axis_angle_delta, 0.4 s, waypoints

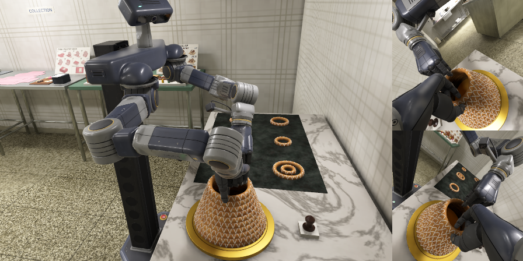R 401 -463 158, 0 0 -100, 7 100 0, 6, tips 15 32 124, 16 62 126, 7 45 65, -10 42 58, -22 41 53. L 408 -346 157, 0 0 -100, 7 100 0, 7, tips 15 -31 124, 16 -61 126, 7 -44 65, -10 -41 58, -21 -41 53. Base. Camera 461 -1017 617, -21 88 -43, 98 21 -5

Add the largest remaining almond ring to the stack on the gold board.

right position: 0.8 1.3 3.4; rotation: -0.82 -0.41 -0.40 0.3; gripper: 1.3; thumb: 0.0 -0.4 0.0; index: 0.0 0.4 -0.1; middle: -0.1 -0.1 0.6; ring: 0.0 -0.1 0.5; little: 0.0 -0.2 0.3
left position: 0.7 1.2 3.3; rotation: -0.28 -0.27 0.92 0.6; gripper: 1.1; thumb: 0.0 0.2 0.0; index: -0.1 -0.6 -0.1; middle: 0.0 0.2 0.5; ring: 0.0 0.0 0.4; little: 0.0 0.0 0.3
base: 0.0 0.0 0.0
